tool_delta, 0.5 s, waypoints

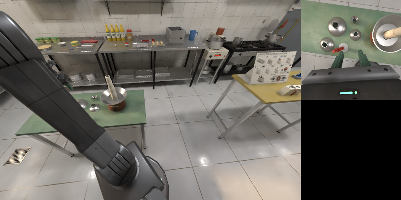R -549 427 506, -10 95 31, 95 -1 32, 44. Base. Camera 1484, 0 72 69, 100 0 0

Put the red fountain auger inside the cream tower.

R488431507499500505500 B500500500
